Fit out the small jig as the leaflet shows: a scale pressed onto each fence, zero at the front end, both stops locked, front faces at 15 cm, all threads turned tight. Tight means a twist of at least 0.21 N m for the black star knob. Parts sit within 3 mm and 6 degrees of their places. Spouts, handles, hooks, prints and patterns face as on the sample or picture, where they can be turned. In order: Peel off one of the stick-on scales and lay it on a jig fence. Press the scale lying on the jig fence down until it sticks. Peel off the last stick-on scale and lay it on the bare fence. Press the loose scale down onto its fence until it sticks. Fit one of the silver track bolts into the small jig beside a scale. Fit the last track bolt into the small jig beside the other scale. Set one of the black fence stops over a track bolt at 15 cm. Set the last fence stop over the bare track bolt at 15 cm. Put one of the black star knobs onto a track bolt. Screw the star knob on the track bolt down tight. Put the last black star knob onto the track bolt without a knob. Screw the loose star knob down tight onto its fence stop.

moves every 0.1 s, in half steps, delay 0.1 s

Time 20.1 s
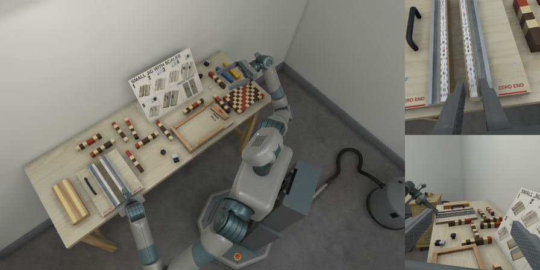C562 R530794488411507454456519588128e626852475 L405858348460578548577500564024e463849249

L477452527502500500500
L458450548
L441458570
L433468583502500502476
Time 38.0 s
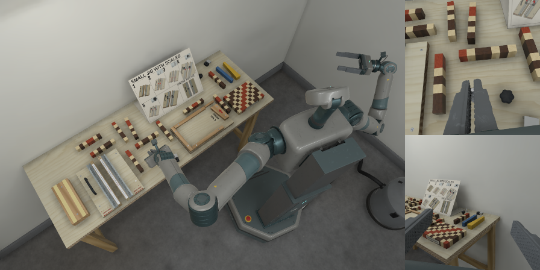C562 R694794530403507524525519595128e758852456 L432841397459577549575499566006e505748306

L423508361498496504500
L425510363
L429512363500498502500
L431516365500498500500e532606451
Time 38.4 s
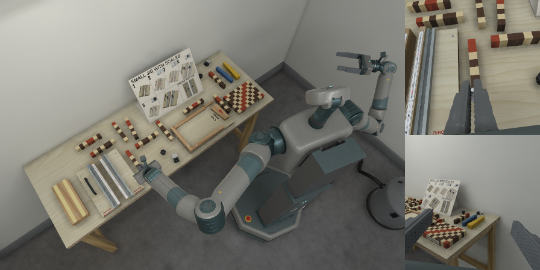C562 R694794530403507524525519595128e758852456 L420843376457576548574500567006e511756299

L433520367
L433524367
L433528365
L431530367500498500500
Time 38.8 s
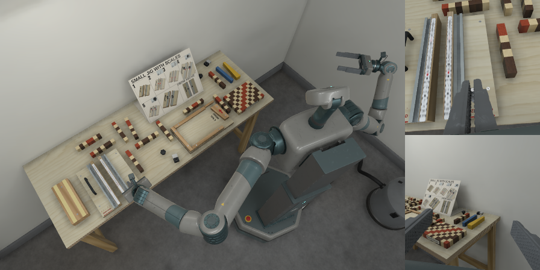C562 R694794530403507524525519595128e758852456 L409846356457576548574499567006e514772294

L433536369
L437544373498496500500
L446548392
L459548414
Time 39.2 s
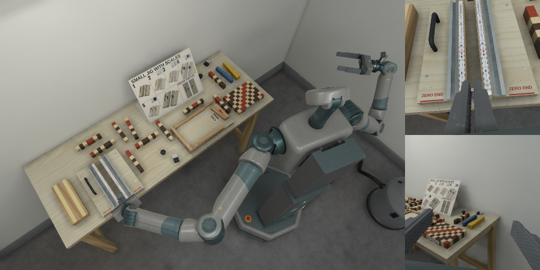C562 R694794529403507524525519595128e758852456 L399852337457576548573499568006e511783295

L476534445
hold
hold
hold
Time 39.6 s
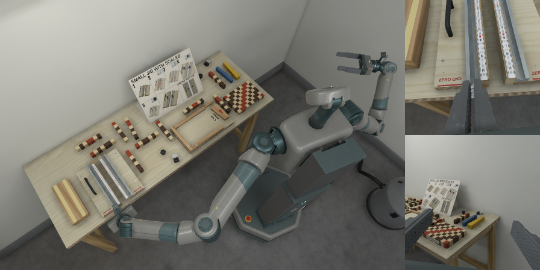C562 R694794529403507524525519595128e758852456 L396857330456577547573500569006e509787297

hold
hold
hold
hold
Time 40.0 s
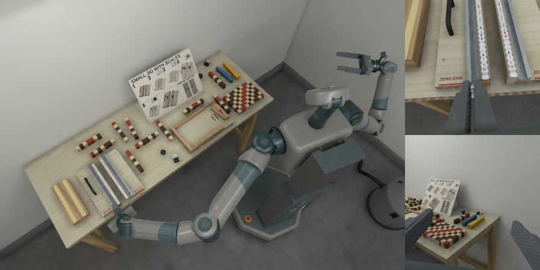C562 R694794530403507524525519595128e758852456 L396857330456577547573500569006e508787297

hold
L502498502
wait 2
L502498500502500500500
hold
L500498500
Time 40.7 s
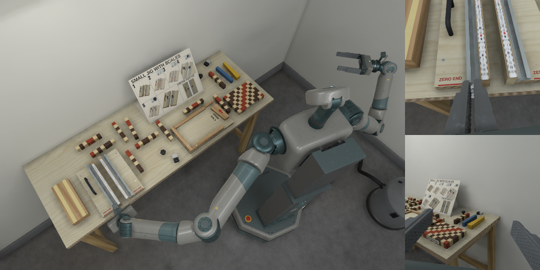C562 R694794530403507524525519595128e758852456 L396857330456577547573499569006e509788297

hold
L498498502
L496498506
L494498510
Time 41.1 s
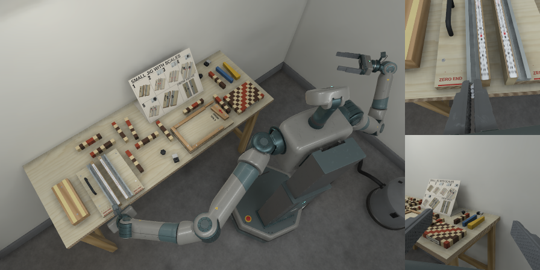C562 R694794530403507524525519595128e758852456 L396857330456576548573499569006e508788297

L491498514498500502500
L491498514
L492498512
L494498510
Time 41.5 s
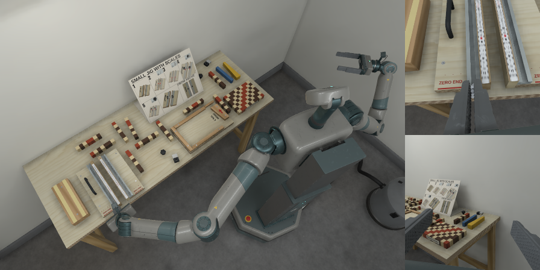C562 R694794530403507524525519595128e758852456 L395857332456576547573500569006e507787298

L496502508
L498504504
L498506504
hold
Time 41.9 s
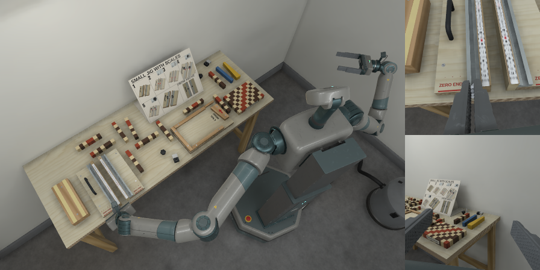C562 R694794529403507524525519595128e758852456 L394857333455576547573500569006e507787298

L496506506
L494506508
L492506512
L489506514
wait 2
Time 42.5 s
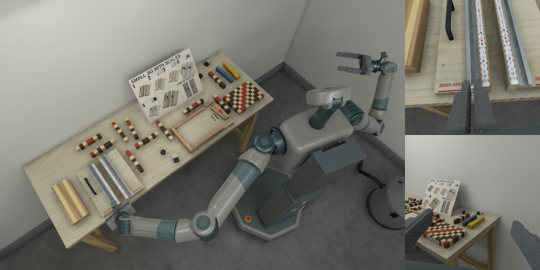C562 R695794529403507524525519595128e758852456 L394856333456577547573500569006e506787298

hold
hold
hold
L498502504
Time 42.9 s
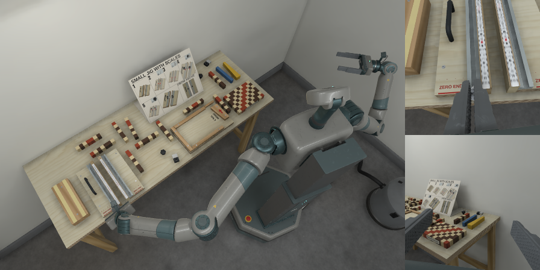C562 R695794529403507524525519595128e758852456 L393856333456577547573500569006e506787299

L502500500
L506502494
L510504490
L513504486
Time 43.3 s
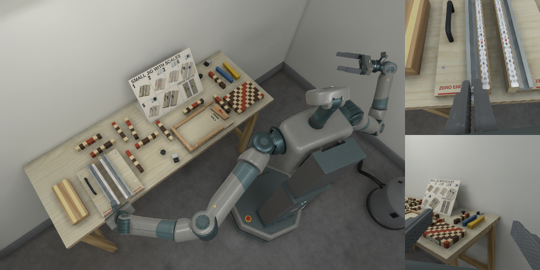C562 R694794530403507524525519595128e758852456 L393856334455576547573500569006e507787298

L513502486
hold
hold
hold
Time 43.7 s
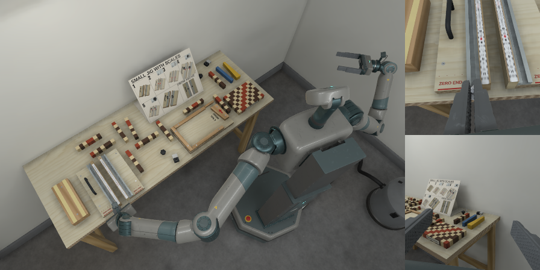C562 R694794529403507524525519595128e758852456 L395857332456576547573500569006e508787297

hold
L500498504
L496500508
L494500510
L494500510
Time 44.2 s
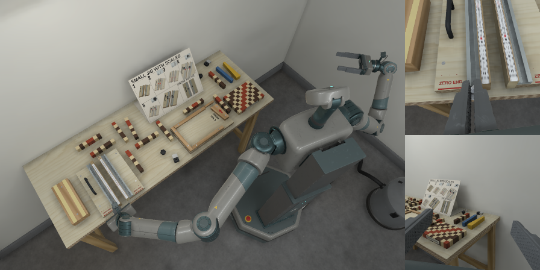C562 R694794529403507524525519595128e758852456 L395857332456576547573500569005e507787297

L494504508
L496506506e494510504
Le496514502
L496508504
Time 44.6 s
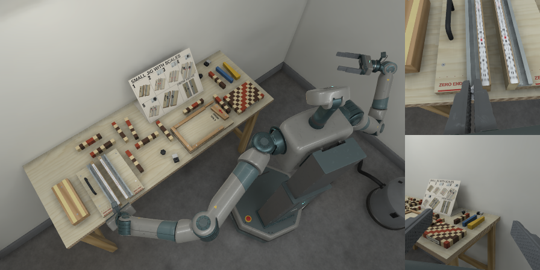C562 R694794529403507524525519595128e758851456 L394857332456576547573500569005e507788298

L496508506
L494508508
L492508512
L489508514
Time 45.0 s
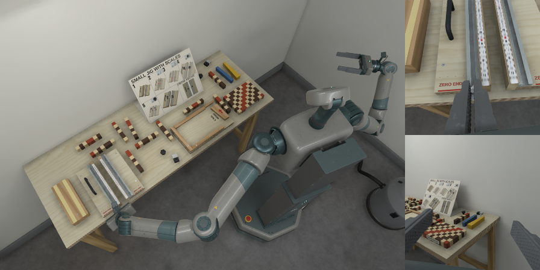C562 R695794529403507524525519595128e758852456 L394857333456576547573500569005e507788298

L487508514
hold
hold
hold
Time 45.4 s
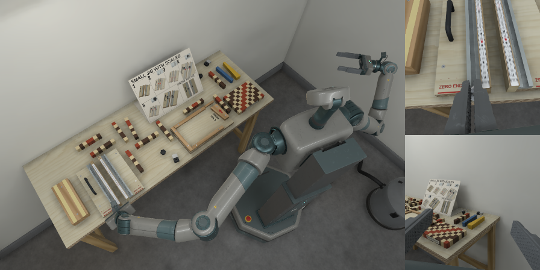C562 R695794529403507524525519595128e758852456 L394856333456577547573500569006e506788299

hold
L498504504
L502500500
L506502494
L510506490
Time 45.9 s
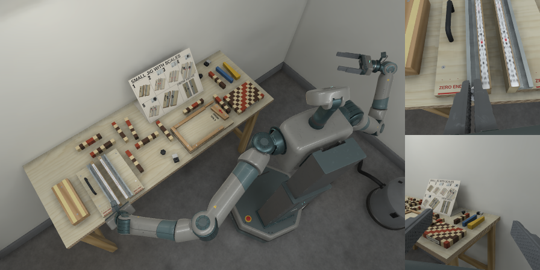C562 R694794529403507524525519595128e758852456 L394856334456576547573500569006e506788298

L512504488
L513504486
hold
hold
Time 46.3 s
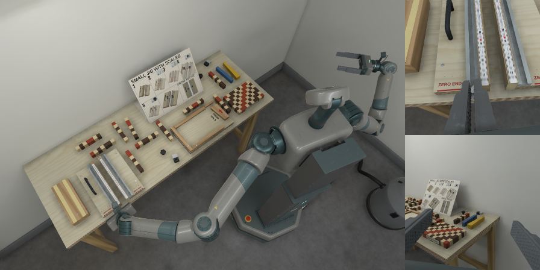C562 R694794530403507524525519595128e758852456 L395857332456576547573500569005e508788297

hold
hold
hold
L498498504
L496500508
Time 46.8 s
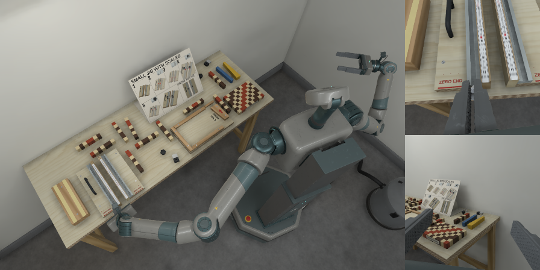C562 R694794530403507524525519595128e758852456 L395857331456576547573500569005e508788297

L494500510
L494500510
L494500510
L496502510
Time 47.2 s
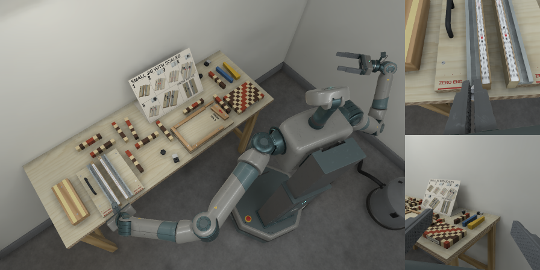C562 R694794529403507524525519595128e758852456 L395857332456577546573500569005e507788298

L496504508
L496504508
L496502510
L496500512
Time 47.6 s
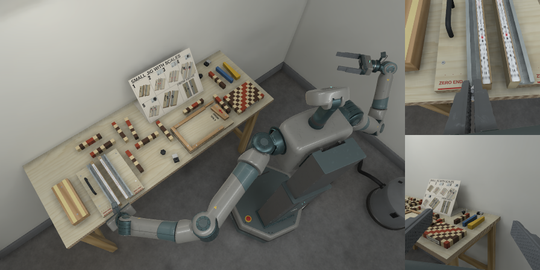C562 R694794529403507524525519595128e758852456 L394858333456576547573500569006e507789298

L494500508
L494498510
hold
hold
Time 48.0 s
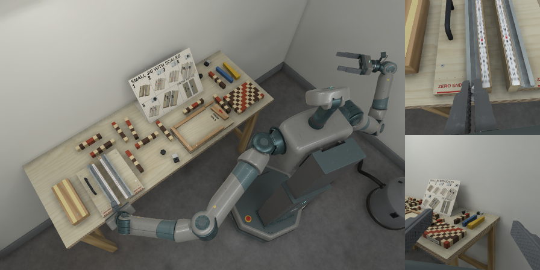C562 R694794529403507524525519595128e758852456 L393858333456577546573500569006e506788299

L496498508
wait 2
L487498518
L477496531
L460496552
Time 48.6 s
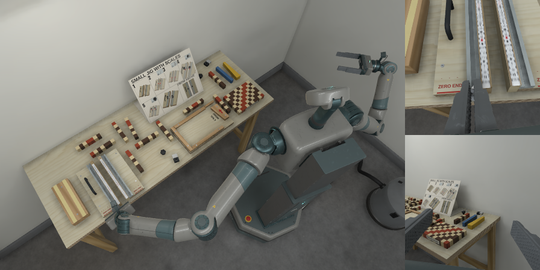C562 R694794529403507524525519595128e758852456 L393858334456577546573500569006e505788299

L445498568
L435500580
L433500581
L433498583
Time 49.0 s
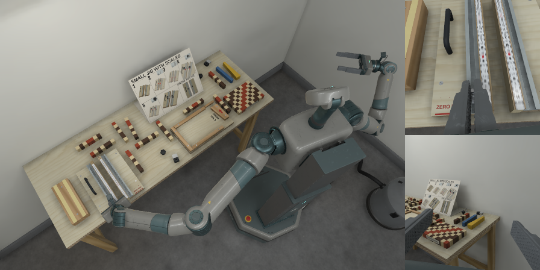C562 R694794530403507524525519595128e758852456 L385858344456576547573500569006e496788307

L433498583
L433498583
L433498581
L437498578
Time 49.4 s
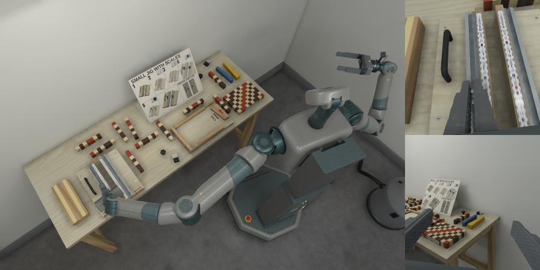C562 R694794530403507524525519595128e758852456 L375858356456576547573500568005e486788318

L443498568
L460496548
hold
hold
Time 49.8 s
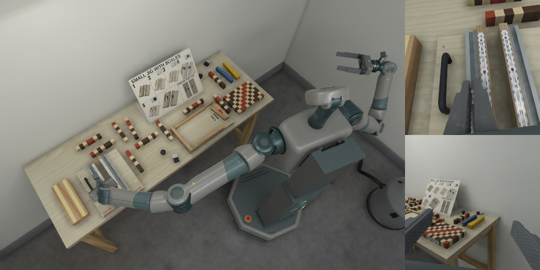C562 R694794530403507524525519595128e758852456 L367858366456576547573500569005e479788328

hold
hold
hold
L502498498500502500516
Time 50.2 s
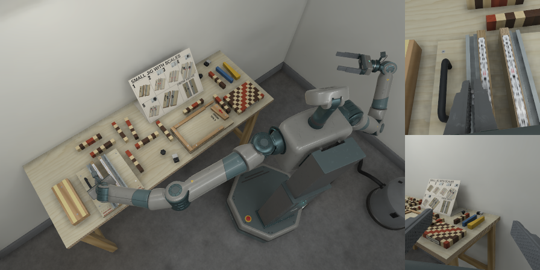C562 R694794530403507524525519595128e758852456 L366858367456576547573500569005e478788328

hold
L502498500
hold
L502496500
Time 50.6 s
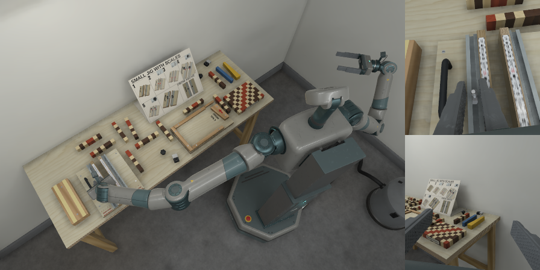C562 R694794530403507524525519595128e758852456 L366858367456576547573500568021e478788329

L504478496e508500490
L510460496500498500508e517494477
L526446511
L547444530500496500500
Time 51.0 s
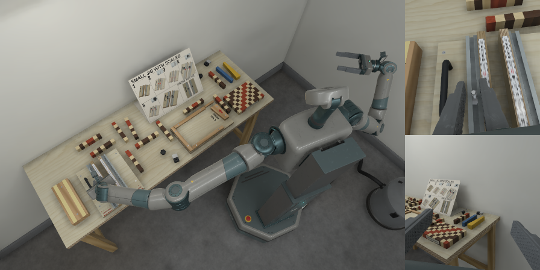C562 R694794530403507524525519595128e758851456 L366855367456577547573500568029e480787326

L570446557500494500500
L589450578500492500500
L602456592502492502500e550446438
L608462600502492502500e542448452
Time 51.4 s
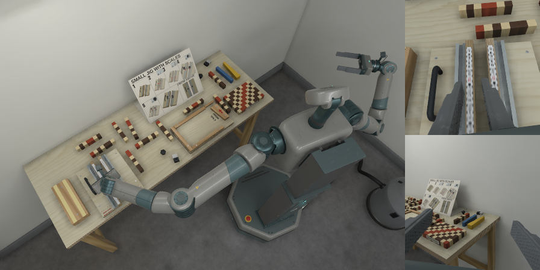C562 R694794530403507524525519595128e758851456 L376848375455577545570500571029e487781316

L612470604502492500500
L612474606502492500500
L614480609502492498500e516450489
L614482607502492498500e508466496
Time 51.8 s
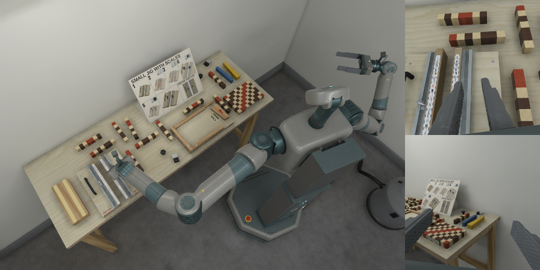C562 R694794530403507524525519595128e758851456 L392843390452577543567501574029e491772312

L612484608502492498500e502482500
L610484606502490500500e494494508
L610486606502490500500e483508517
L610488606502490500500
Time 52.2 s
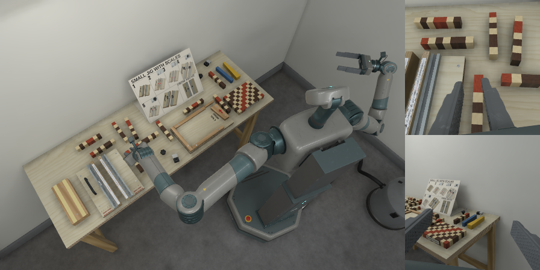C562 R694794530403507524525519595128e758852456 L409841406450577541563501577029e491770313

L608488606502490500500
L608490606502490500500
L608492606500490500500
L608492606500490500500
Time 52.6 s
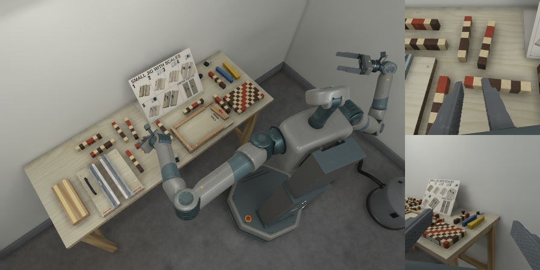C562 R694794530403507524525519595128e758851456 L425840422448576538559500581029e485773319

L608492606500490500500
L608494606502490500500
L608496606502490500500
L608496606500490500500
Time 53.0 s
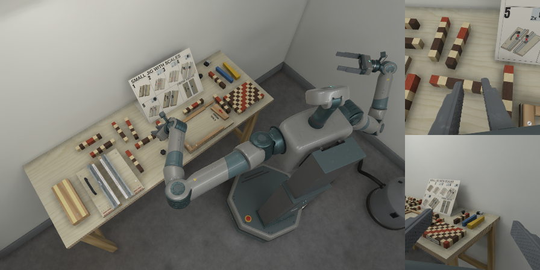C562 R694794530403507524525519595128e758851456 L442839439446576535555500584029e475777333

L608496606500490500500
L608496606500490500500
L608498606500490500500
L608498606500492500500e459540691
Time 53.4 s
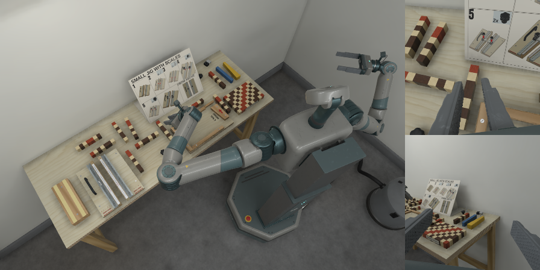C562 R694794530403507524525519595128e758851456 L458839455444576532550500586029e466784357

L608498606500492500500
L606498606500490500500
L606498608500490500500
L606500608500490500500e516526709
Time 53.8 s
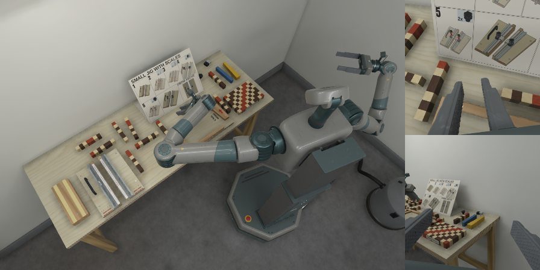C562 R694794530403507524525519595128e758852456 L474839471443576530546500589029e462790387

L608502608500490500500e528504705
L608502608500490500500e538476698
L606500610500490500500e551448692
L604502610500492500500e561428685
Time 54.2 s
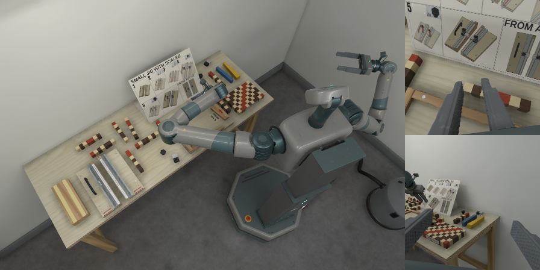C562 R694794530403507524525519595128e758851456 L490840488441577526541500591029e467789417

L600502612500492500500e577414675
L596504614502492500500e588406664
L587504618502490500500e598402652
L579504623502490500500e607406640
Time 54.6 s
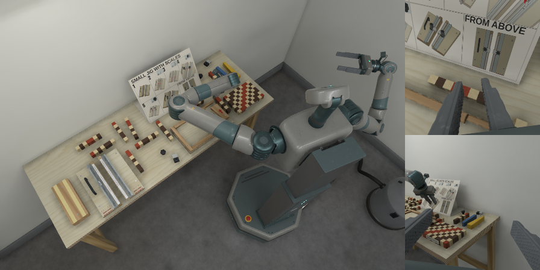C562 R694794530403507524525519595128e758852456 L505841506440576523537501593029e479776443

L563506631500490500500e605434624
L545506638500490500500e600466608
L517510641502490498500
L490514642502492498500
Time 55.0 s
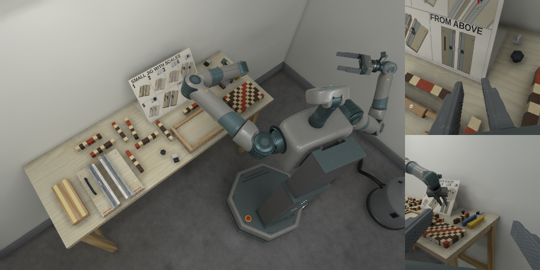C562 R695794530403507524525519595128e758852456 L515842526438576519531501595029e495768461

L465516639502492498500
L443520634502492500500
L427524627502492500500
L419528619502492500500
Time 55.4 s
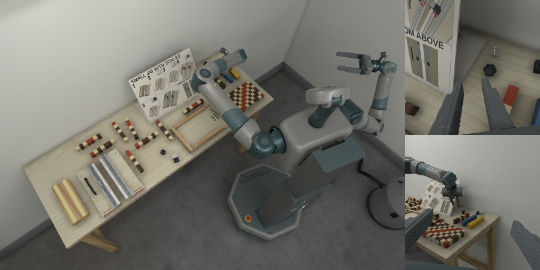C562 R694794530403507524525519595128e758852456 L511844547438577516526501597029e505772470

L424532601502494500500
L435532578502496500500
L456526548
hold
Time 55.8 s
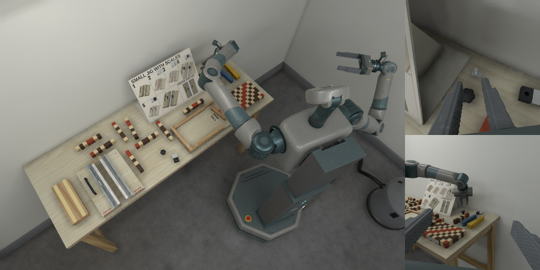C562 R694794530403507524525519595128e758852456 L500849563437577513522501598029e513778476

hold
hold
L496500498
hold
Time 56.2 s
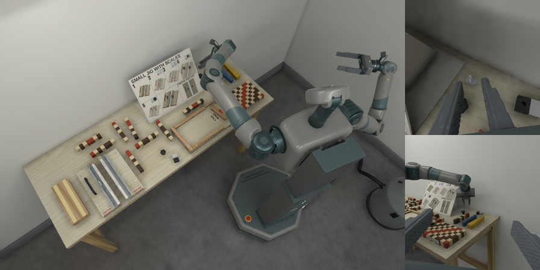C562 R694794530403507524525519595128e758852456 L498850565437577514522500597029e513779477

L494502498
L482514497
L466530497
L454544496
